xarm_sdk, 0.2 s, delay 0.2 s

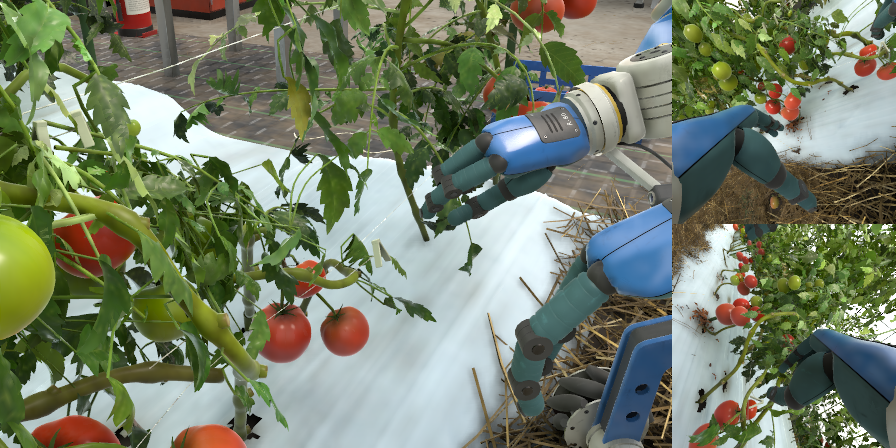R 479 -115 408, 65 -18 -74, 70 53 48, 15, tips 15 26 124, 15 68 125, 7 44 73. L 417 145 438, 0 0 -100, -100 0 0, 96, tips 15 12 123, 21 -106 124, 4 -106 125. Camera 585 436 705, 0 -87 -49, -100 1 -1
right.set_servo_cartesian([479.4, -115.5, 408.5, 147.3, 28.2, 110.6])
right.set_gripper_position(137)
right.move_thumb(14.9, 25.9, 124.2)
right.move_index(15.0, 68.4, 125.4)
right.move_middle(6.5, 44.4, 73.0)
left.set_servo_cartesian([416.9, 145.5, 438.3, 179.9, 0.0, -90.0])
left.set_gripper_position(850)
left.move_thumb(15.1, 12.0, 123.1)
left.move_index(21.2, -105.7, 124.2)
left.move_middle(4.1, -106.2, 125.3)

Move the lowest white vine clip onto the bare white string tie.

right.set_servo_cartesian([453.8, -107.5, 444.0, 147.4, 28.3, 110.5])
right.set_gripper_position(180)
right.move_thumb(14.9, 21.9, 124.2)
right.move_index(15.0, 72.4, 125.4)
right.move_middle(6.5, 44.2, 74.4)
left.set_servo_cartesian([417.0, 145.5, 438.6, 179.9, 0.0, -90.0])
